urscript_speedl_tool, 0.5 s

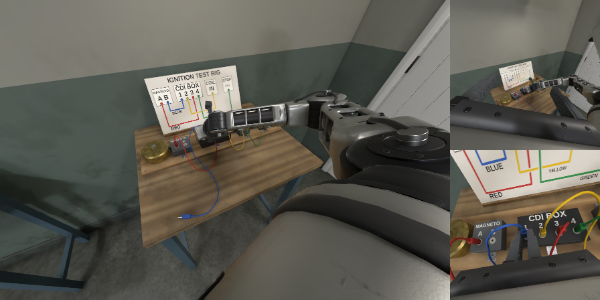R -94 419 516, -35 71 61, 87 0 50, 11. L -224 -46 42, 21 18 96, 96 17 -24, 110. Base. Head -40 45. Camera 500, 0 71 71, 100 0 0

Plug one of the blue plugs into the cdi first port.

speedl(in_tool([-0.019, 0.000, 0.017, 0.00, 0.00, 0.00]), a=5) # right
rq_move(255) # right
speedl(in_tool([0.000, 0.000, 0.000, 0.00, 0.00, 0.00]), a=5) # left
rq_move(0) # left
set_base([0.000, 0.000, 0.000])
set_head([0.00, 0.00])
